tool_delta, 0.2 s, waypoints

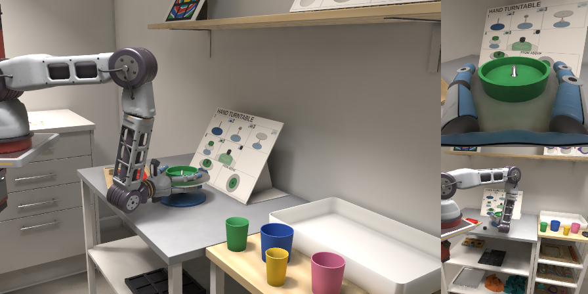R -129 442 1387, 60 0 80, 80 0 -60, 126, tips 19 -75 147, 18 74 147, -18 74 147, -18 -74 147. Base. Camera 523, 0 24 97, 100 -1 0

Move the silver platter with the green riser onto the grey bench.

R502500500t500500500i500499500m500499500r500500500
